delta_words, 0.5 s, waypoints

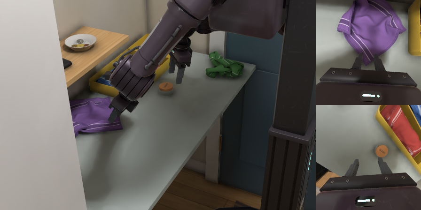R 35 882 1521, -15 99 8, -35 -13 93, 58. L -182 949 1364, -43 87 24, 48 0 88, 33. Base. Camera 995, -2 55 83, 100 3 0

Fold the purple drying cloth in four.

R down 1 L left 4 down 27 away 2 open 3 B500500500
